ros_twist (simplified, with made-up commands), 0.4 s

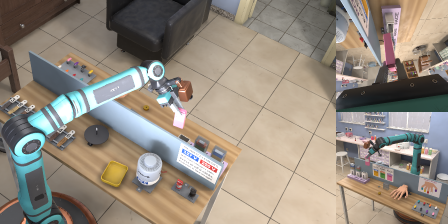R 601 -326 289, 12 -65 -75, 98 18 1, 22. Base. Camera -483 -758 1583, 61 27 -75, 53 -84 13

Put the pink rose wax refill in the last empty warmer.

twist: {linear: {x: 0.041, y: -0.058, z: -0.138}, angular: {x: 0.05, y: 0.00, z: -0.31}}
gripper: {position: 0.017}
cmd_vel: {linear: {x: 0.000, y: 0.000}, angular: {z: 0.000}}
